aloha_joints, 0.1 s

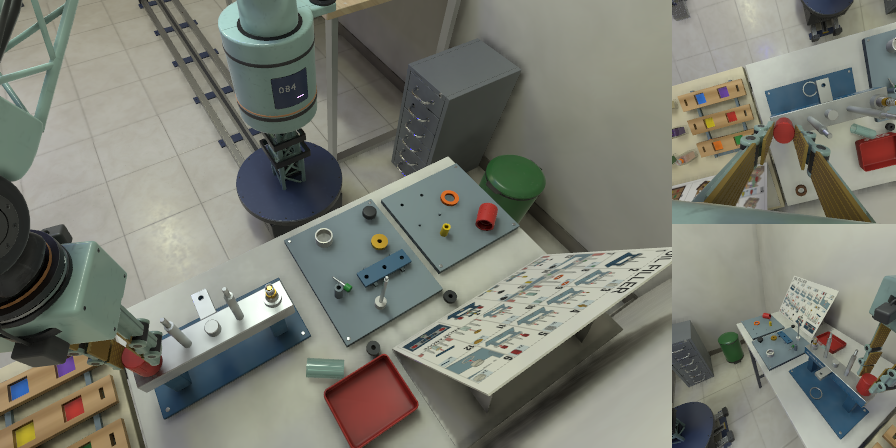R joints 36 53 58 0 68 167, 840 -587 190, 0 0 -100, 39 92 0, 39. Torso joints 153. Base. Camera 1126 -412 764, -48 28 -83, 51 86 0
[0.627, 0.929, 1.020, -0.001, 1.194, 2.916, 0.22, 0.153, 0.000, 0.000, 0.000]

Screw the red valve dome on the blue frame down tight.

[0.627, 0.929, 1.020, -0.001, 1.194, 2.920, 0.18, 0.153, 0.000, 0.000, 0.000]
